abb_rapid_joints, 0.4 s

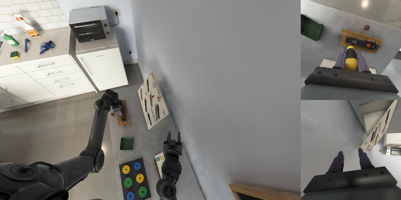R joints -15 6 -44 109 35 -27 -27, 437 -13 298, 87 19 -45, -34 89 -29, 46. L joints 8 3 31 85 -33 -94 -40, 436 424 189, 0 1 -100, 66 75 0, 30. Torso joints 746. Base. Camera 218 32 1012, 44 24 -87, 48 -88 0
T_ROB_R: MoveAbsJ [-15.1,6.2,-43.7,109.2,35.1,-27.1,-27.0], vmax, fine, tool0;
T_ROB_R: g_MoveTo 45.6;
T_ROB_L: MoveAbsJ [8.0,3.0,30.5,84.8,-32.7,-93.8,-39.5], vmax, fine, tool0;
T_ROB_L: g_MoveTo 29.8;
Set_torso [746.0];
Set_base [0.0,0.0,0.0];

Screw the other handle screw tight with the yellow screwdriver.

T_ROB_R: MoveAbsJ [-15.2,6.3,-43.7,109.4,35.1,-27.2,-27.0], vmax, fine, tool0;
T_ROB_L: MoveAbsJ [10.2,5.0,34.4,80.6,-59.1,-91.2,-71.9], vmax, fine, tool0;
T_ROB_L: g_MoveTo 0.2;
Set_base [0.0,-0.3,0.0];
